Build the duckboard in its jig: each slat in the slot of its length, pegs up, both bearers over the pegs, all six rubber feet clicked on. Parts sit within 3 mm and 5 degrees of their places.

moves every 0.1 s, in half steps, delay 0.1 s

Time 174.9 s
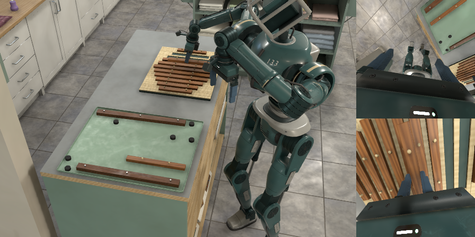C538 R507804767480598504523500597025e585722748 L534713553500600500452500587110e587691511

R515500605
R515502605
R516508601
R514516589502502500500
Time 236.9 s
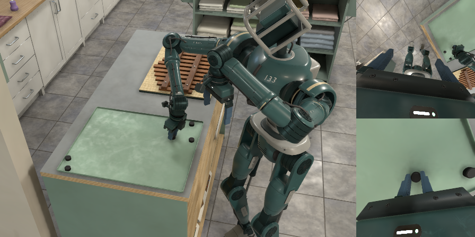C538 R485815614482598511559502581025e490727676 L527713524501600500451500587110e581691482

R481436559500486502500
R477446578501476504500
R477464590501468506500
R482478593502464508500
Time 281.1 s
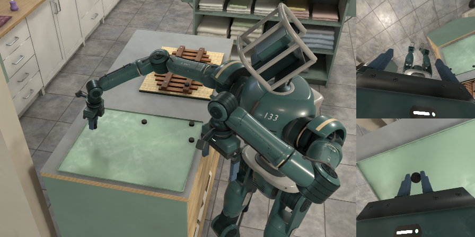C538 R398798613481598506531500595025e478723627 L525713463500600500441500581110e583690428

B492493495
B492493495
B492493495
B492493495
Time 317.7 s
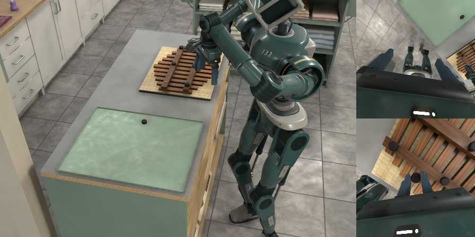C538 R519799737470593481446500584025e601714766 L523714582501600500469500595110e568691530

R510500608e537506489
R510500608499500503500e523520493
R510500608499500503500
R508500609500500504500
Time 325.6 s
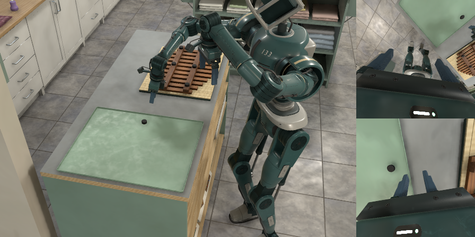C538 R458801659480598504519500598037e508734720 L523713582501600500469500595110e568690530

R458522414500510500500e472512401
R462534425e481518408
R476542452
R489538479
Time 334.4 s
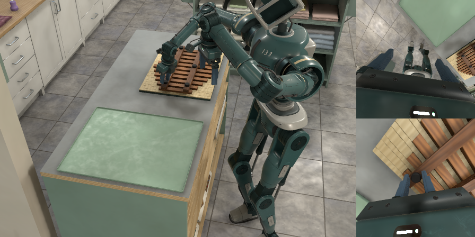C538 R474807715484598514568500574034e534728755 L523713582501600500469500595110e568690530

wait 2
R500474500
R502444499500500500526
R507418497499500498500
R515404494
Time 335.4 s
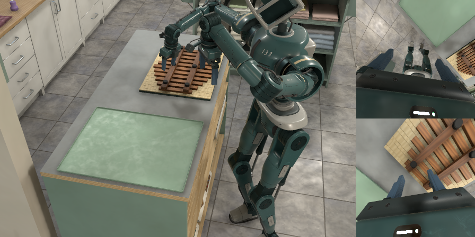C538 R484779711487598511568501573060e542723760 L523713582501600500469500595110e568690530

R574478469495500493500
R555492477496500495500
R530500488
R508502494
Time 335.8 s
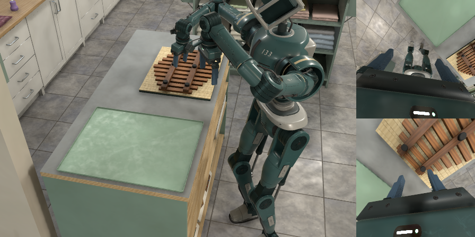C538 R498775705490599508568501574060e546722762 L523713582501600500469500595110e568690530

hold
R500500500
hold
hold
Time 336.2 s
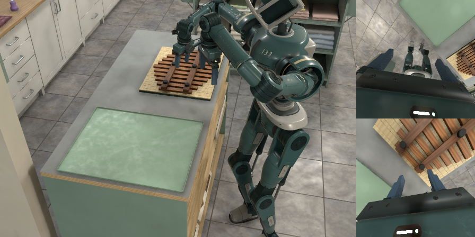C538 R498775705491599508568500574060e546722762 L523713582501600500469500595110e568690530

hold
hold
hold
hold
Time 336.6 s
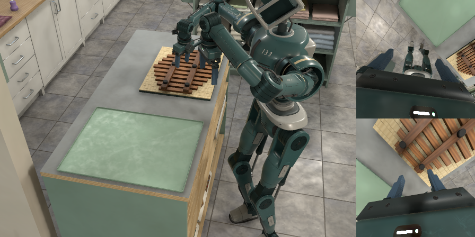C538 R498775705491599508568500574060e546722762 L523713582501600500469500595110e568690530

hold
hold
hold
hold
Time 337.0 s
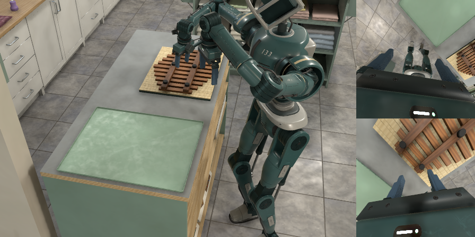C538 R498775705491599508568500574060e546722762 L523713582501600500469500595110e568690530

done
